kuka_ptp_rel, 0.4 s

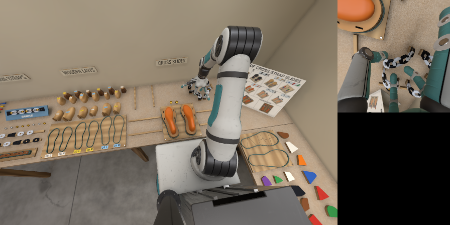R joints 15 41 100 3 40 22, 590 -132 101, -1 3 -100, 78 -63 -3, 51, tips 0 -33 147, 112 -36 129, 20 27 147, -20 27 147, -108 -35 133. Torso joints 773. Base. Camera 8 176 862, 49 -7 -87, -15 -99 0

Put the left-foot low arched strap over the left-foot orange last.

PTP_REL {A1 -0.30, A2 2.90, A3 -3.45, A4 -2.06, A5 0.25, A6 13.47}
GRIP(50.8)
